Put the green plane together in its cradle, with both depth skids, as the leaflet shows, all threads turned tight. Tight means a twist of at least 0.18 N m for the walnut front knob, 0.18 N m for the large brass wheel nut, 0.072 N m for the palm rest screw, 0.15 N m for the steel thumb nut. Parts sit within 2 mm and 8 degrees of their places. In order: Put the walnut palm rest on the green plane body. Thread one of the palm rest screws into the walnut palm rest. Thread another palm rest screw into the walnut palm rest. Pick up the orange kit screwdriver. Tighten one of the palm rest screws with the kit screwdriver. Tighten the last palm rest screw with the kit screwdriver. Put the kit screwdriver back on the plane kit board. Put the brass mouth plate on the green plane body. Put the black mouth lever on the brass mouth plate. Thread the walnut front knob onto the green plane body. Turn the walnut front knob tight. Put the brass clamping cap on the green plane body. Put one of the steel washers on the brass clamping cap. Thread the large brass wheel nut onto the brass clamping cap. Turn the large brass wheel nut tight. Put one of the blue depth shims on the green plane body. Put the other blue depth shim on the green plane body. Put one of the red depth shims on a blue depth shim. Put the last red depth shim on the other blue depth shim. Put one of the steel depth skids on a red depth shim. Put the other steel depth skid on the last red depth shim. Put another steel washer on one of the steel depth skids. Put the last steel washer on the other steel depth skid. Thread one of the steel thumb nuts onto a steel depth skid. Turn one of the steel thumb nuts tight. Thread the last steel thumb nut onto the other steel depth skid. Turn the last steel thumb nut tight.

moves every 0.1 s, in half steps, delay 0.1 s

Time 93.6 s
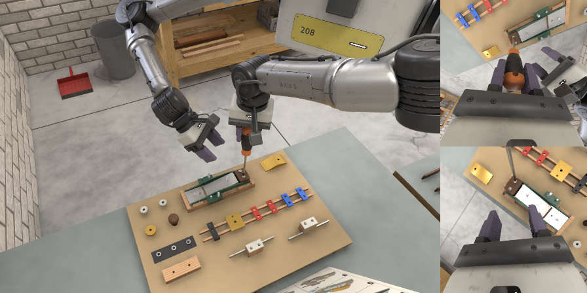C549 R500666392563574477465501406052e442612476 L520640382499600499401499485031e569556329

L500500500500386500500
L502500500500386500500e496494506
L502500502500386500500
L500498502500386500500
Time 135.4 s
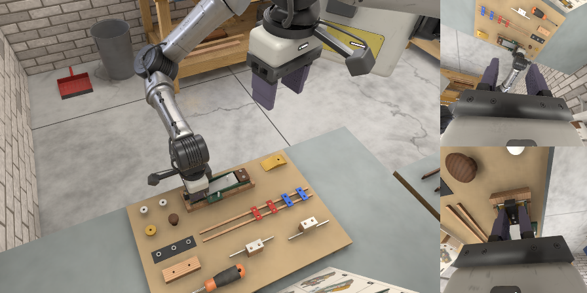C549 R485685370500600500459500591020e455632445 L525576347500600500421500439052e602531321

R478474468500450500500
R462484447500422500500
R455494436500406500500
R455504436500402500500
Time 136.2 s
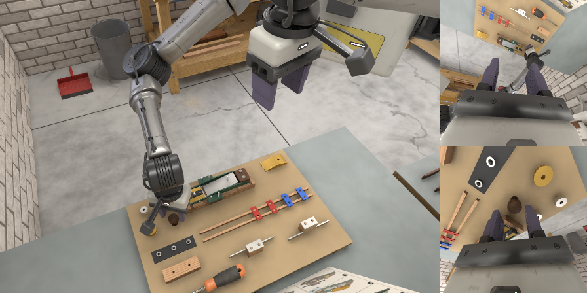C549 R472683352501600500401501513041e454623430 L524576347500600500421500439052e602531321

hold
R498500502500500500500
R500500500
hold
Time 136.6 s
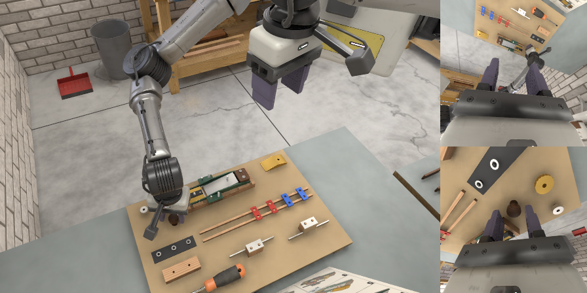C549 R472684351500600500401500510041e454623430 L525576347500600500421500439052e602531321

hold
hold
R500512500e498498498
R500524500
R500526500
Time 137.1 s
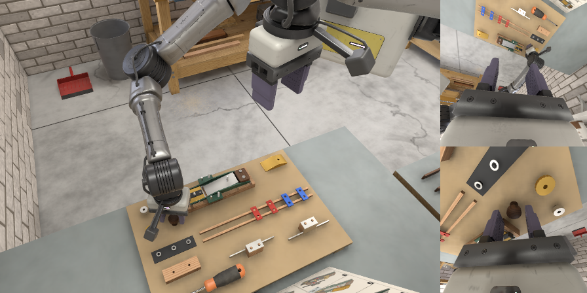C549 R472686351500600500401500510041e454623429 L524576347500600500421500439052e602531321

R500520498
hold
R500502500
R500500500500500500494
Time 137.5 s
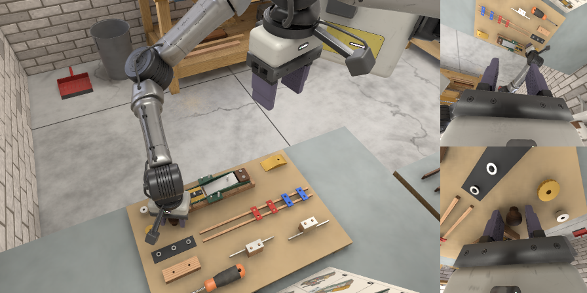C549 R472689351500600500401500510041e455624429 L524576347500600500421500439052e602531321

hold
hold
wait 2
R500500500500500500494
hold
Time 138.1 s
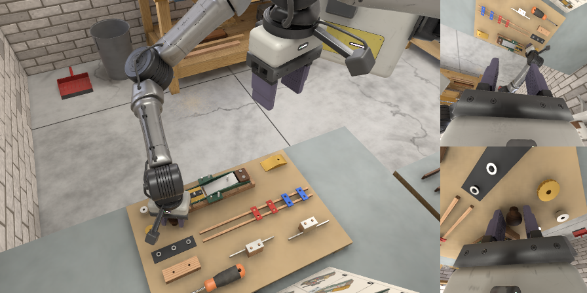C549 R472689351500600500401500510029e455624429 L524576347500600500421500439052e602531321

R500500500500500500494
hold
R500500500500500500494
hold
R500500500500500500494
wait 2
R500496500
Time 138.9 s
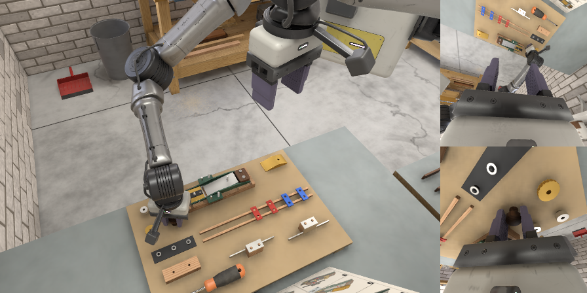C549 R472689351500600500401500510026e455624429 L524576347500600500421500439052e602531321

R500492500500496498500
R500488502500482498500
R500484502500460500500
R502480504500428500500
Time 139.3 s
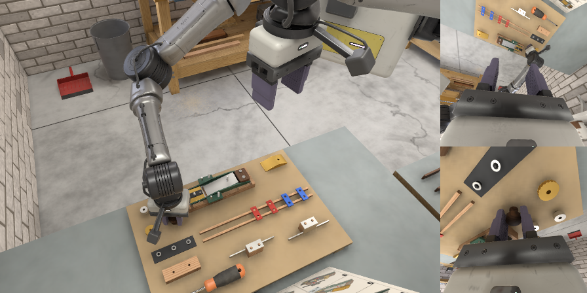C549 R472686351501600500401501488026e454623429 L525576347500600500421500439052e602531321

R504476506500402500500
R507474513500390500500
R513472519500388500500e477466506
R518474525500388500500e477466510
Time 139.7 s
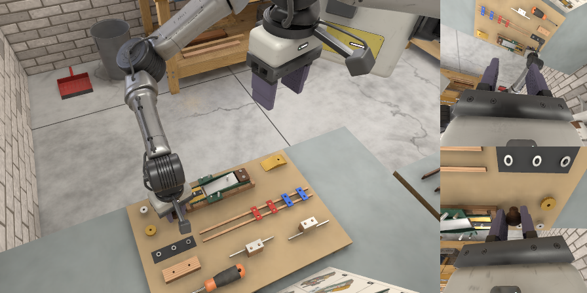C549 R474681354500600500433500426026e450617430 L525576347500600500421500439052e602531321

R522476532500386500500e479470514
R525482536500386500500e481474517
R527486536500388498500e483474515
R525490536502388498500
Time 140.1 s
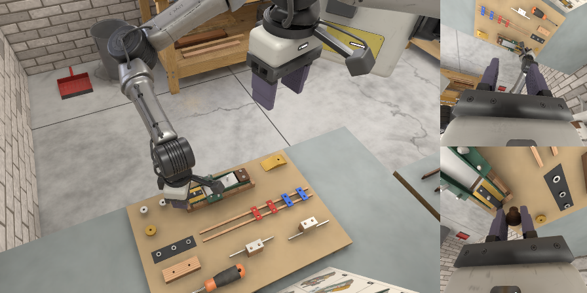C549 R479677361500600500511500401026e445610433 L525576347500600500421500439052e602531321

R524494534500386500500
R520500532500386500500
R518502527500388500500
R513508519500388500500
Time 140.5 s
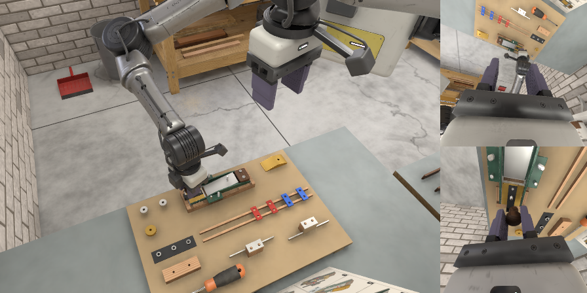C549 R484676368500600500582500443026e443606435 L525576347500600500421500439052e602531321

R507512511500392500500
R504512506500416500500
R504510502500444500500
R502506500500472500500
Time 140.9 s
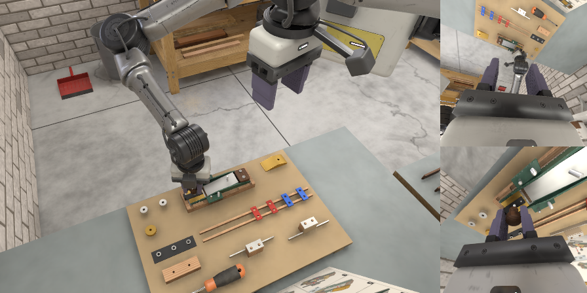C549 R485679370500600500600500506026e443605434 L524576347500600500421500439052e602531321

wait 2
R498498500500500500500
hold
R500500500
hold
